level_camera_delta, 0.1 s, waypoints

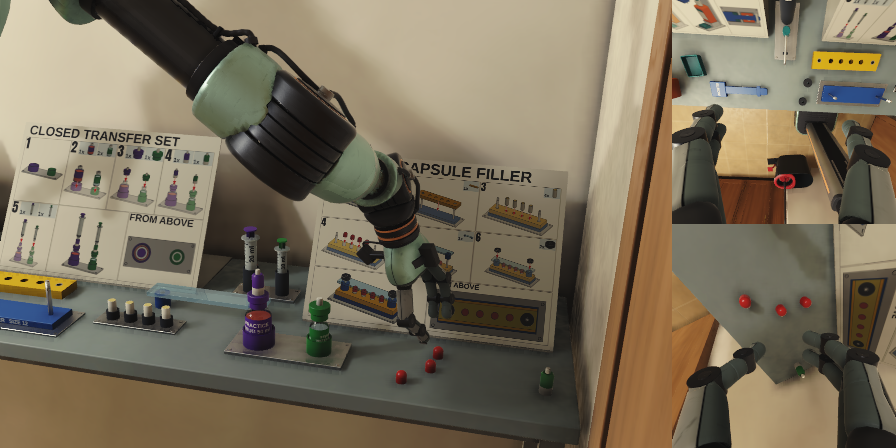R 151 507 1007, 36 93 11, 49 -29 82, 41, tips 0 -29 145, 12 28 147, -12 28 147. L -792 288 1268, 0 100 0, 97 0 -23, 126, tips 0 75 145, 12 -74 147, -12 -74 147. Base. Camera 604, 1 34 94, 100 -2 0

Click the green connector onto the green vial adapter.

R500500500500500500499t500500500i500500500m500500500 L500500500500500500500 B517456500
